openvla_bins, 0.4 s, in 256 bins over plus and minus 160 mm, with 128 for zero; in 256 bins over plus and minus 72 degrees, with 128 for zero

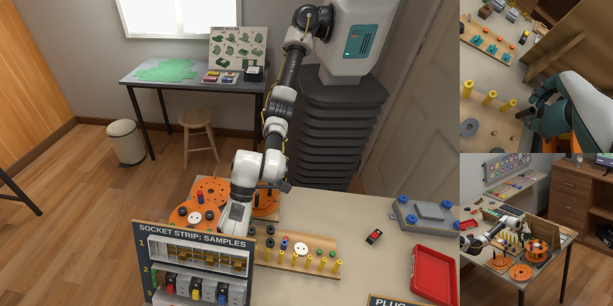R 29 246 639, 4 76 65, -33 63 -71, 21, tips 15 29 125, 24 65 126, 6 65 126, -10 40 66, -22 39 59. Base. Camera 685, -4 -76 -65

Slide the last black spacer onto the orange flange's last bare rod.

128 132 132 128 128 128 60 128 128 128 128 128 128 128 128 128 128 128 128 128 128 128 128 128 128
